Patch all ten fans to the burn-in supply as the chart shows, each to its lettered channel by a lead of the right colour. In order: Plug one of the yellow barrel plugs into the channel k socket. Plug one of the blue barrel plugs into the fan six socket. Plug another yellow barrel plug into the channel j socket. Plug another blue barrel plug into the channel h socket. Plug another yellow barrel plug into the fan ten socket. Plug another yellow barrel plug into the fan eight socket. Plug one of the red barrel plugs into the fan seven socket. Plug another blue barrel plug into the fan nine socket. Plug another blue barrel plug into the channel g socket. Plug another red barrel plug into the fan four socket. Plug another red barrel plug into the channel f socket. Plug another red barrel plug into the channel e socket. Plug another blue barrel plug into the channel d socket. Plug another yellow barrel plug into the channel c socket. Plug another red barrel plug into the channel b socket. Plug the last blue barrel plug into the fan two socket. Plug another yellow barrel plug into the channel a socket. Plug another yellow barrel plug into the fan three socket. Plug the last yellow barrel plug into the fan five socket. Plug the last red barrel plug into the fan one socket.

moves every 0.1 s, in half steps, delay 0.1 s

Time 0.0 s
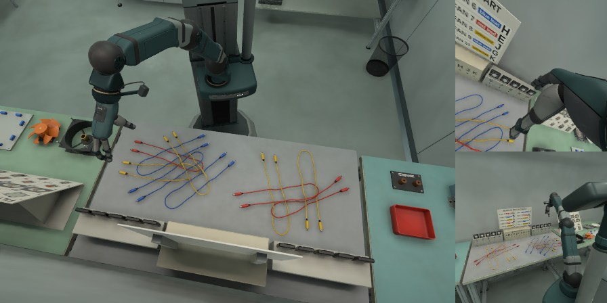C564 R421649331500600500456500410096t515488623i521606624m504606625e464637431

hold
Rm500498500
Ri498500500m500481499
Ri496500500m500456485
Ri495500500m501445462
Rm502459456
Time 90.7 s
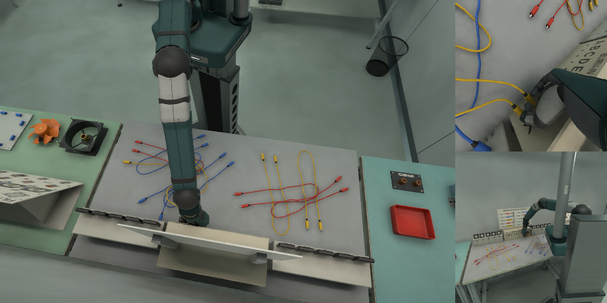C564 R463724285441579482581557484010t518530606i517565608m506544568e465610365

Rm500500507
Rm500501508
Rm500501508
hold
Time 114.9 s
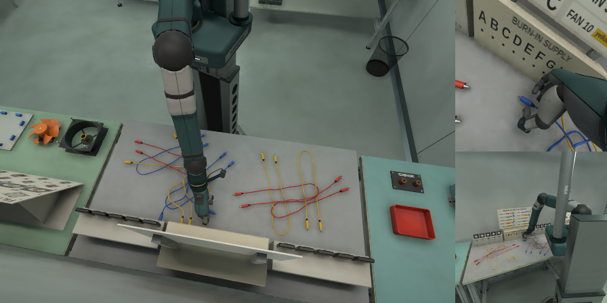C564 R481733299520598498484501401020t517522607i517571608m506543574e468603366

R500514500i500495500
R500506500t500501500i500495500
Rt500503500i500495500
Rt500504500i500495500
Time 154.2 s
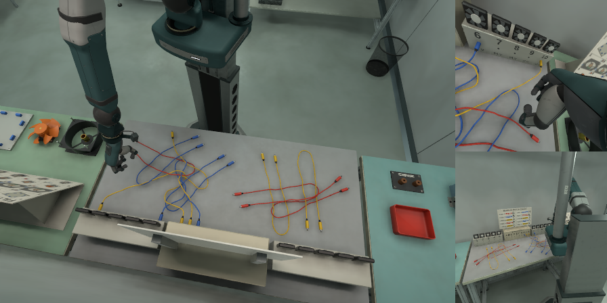C564 R407703340531594512432530433015t517526607i517568608m506543574e426564389

R508500514496532491500
R505500511497522492500
R504500509499514496500
R503500505499510496500
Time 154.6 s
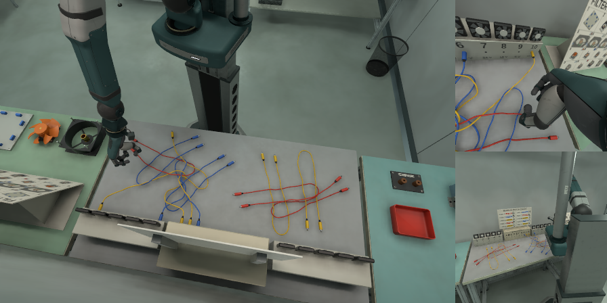C564 R409702343538592502422534448015t517526607i517568608m506543574e426563389

hold
hold
hold
B497500500
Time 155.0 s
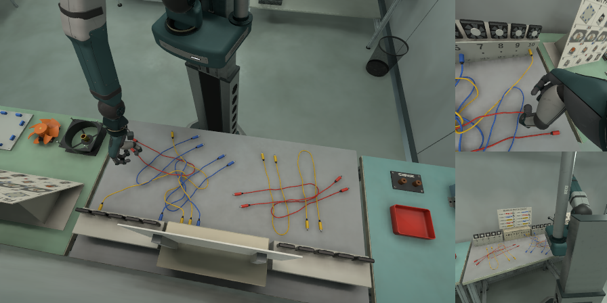C564 R410702343540592500420535451015t517526607i517568608m506543574e426563389

B488500500
B481500498
B482500493
hold
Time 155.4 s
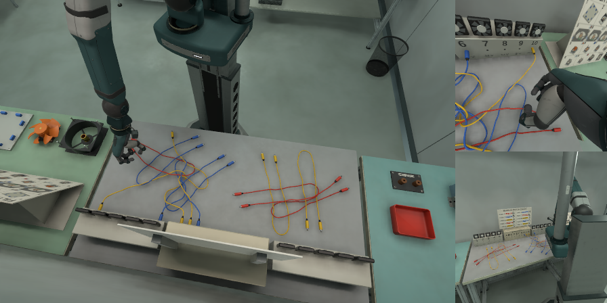C564 R414702347540592501421535450015t517526607i517568608m506543574e430563395

R495504496500500500500
hold
hold
hold
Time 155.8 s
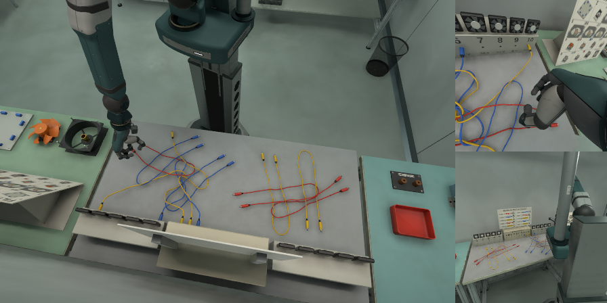C564 R412703349540592500420535452015t517526607i517568608m506543574e428563395

R501498502
hold
hold
hold
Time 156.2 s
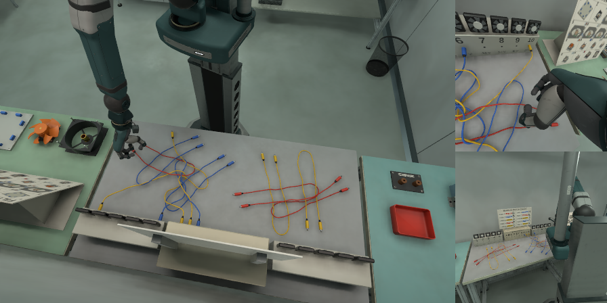C564 R413703349540592500420535451015t517526607i517568608m506543574e429563395

hold
R505506514497500502500
R514512530492500503500
R523520550487502506500
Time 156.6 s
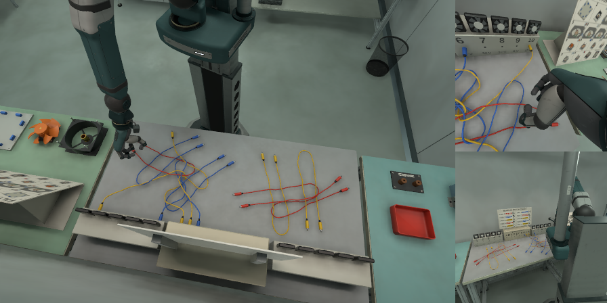C564 R414703351539592498420533450015t517526607i517568608m506543574e429563395

R528530568484502509500
R536544585481502511500
R541552593476504512500
R544558596476504512500
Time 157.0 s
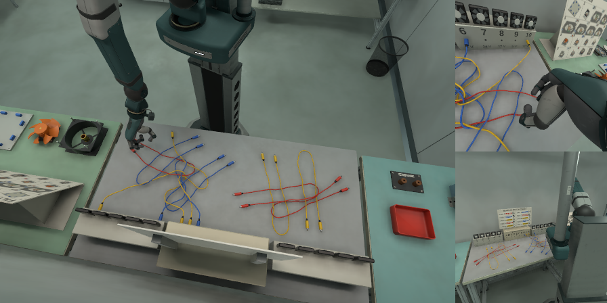C564 R420711366532594486417521448015t517526607i517568608m506543574e425571392

R540558592479504512500
R534552576483504510500
R528544561486504508500
R521536547487502506500
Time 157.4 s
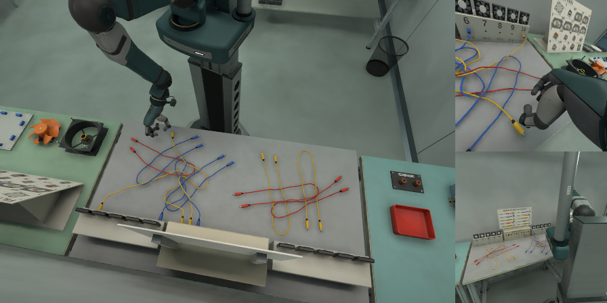C564 R428722384524593471414506449015t517526607i517568608m506543574e419595384

R515528536492502506500
R511520522495502503500
R506514513
R503506508498500501500
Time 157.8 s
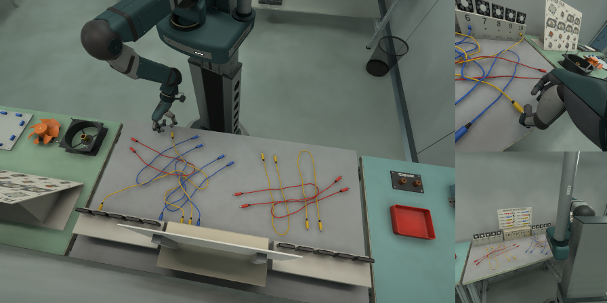C564 R431728390521592466414501450015t517526607i517568608m506543574e417607383

R501502502
hold
hold
hold
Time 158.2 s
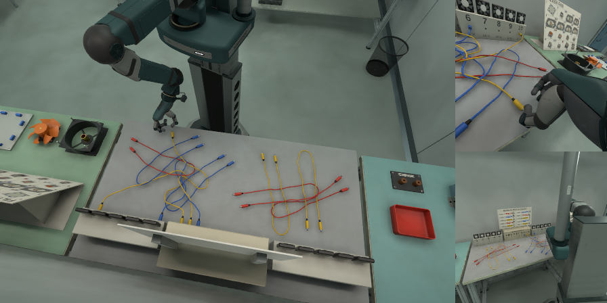C564 R431728390520592465414500449015t517526607i517568608m506543574e417608383

R506510488500496500500
R515520477500490500500
R517530476500490500500
R513534481500492500500
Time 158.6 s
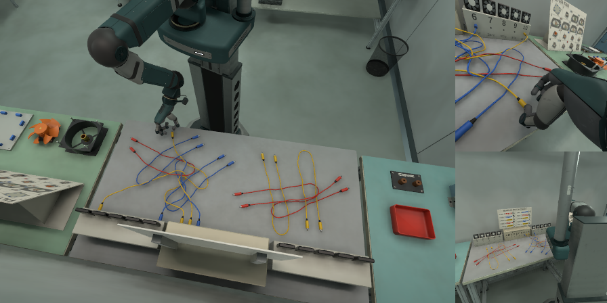C564 R433731387522592466416500446015t517526607i517568608m506543574e420610382

R507528490
R502520496t501505500i501495500
hold
Ri501495500
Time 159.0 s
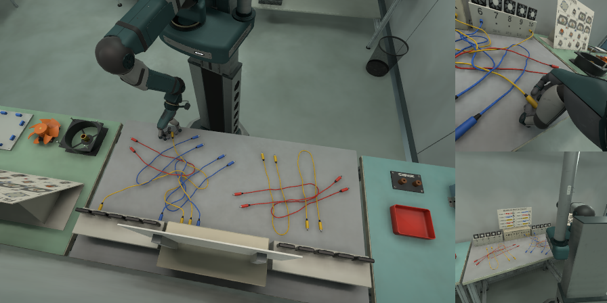C564 R435737386523592467418500443010t518529607i518565608m506543574e423615380

Rt500502500i500495500
Ri500495500
Rt499502500i500495500
Rt500503500i501495500
